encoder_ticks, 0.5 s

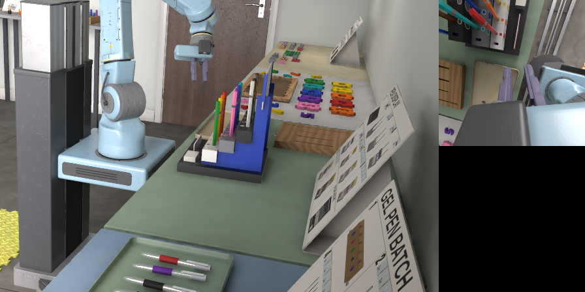R joints 32 -17 21 131 -40 58 54, 333 -107 192, 20 -46 -86, -92 -40 0, 19. Torso joints 331. Base. Camera 667 -1573 494, -17 93 -31, 97 21 9
2413,1850,2286,3543,1592,2704,2659,19,331,0,0,2048

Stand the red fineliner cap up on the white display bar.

2407,1846,2273,3538,1607,2718,2633,19,331,0,0,2048
